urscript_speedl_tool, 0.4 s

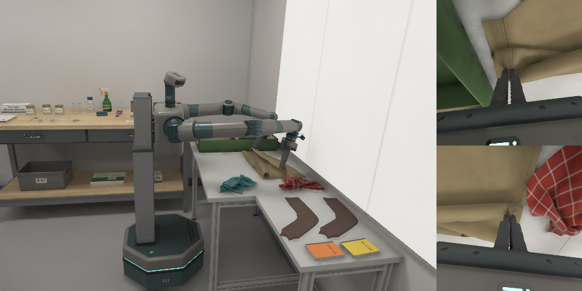R 425 680 1731, -20 98 -4, 21 0 -98, 3. L 297 695 2111, -46 88 -10, 21 -1 -98, 6. Base. Camera 1536, 1 31 95, 100 -4 0

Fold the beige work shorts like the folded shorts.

speedl(in_tool([0.010, 0.000, 0.001, 0.00, 0.02, 0.01]), a=5) # right
rq_move(255) # right
speedl(in_tool([0.003, 0.000, 0.000, 0.00, 0.00, 0.00]), a=5) # left
rq_move(241) # left
set_base([0.000, 0.000, 0.000])
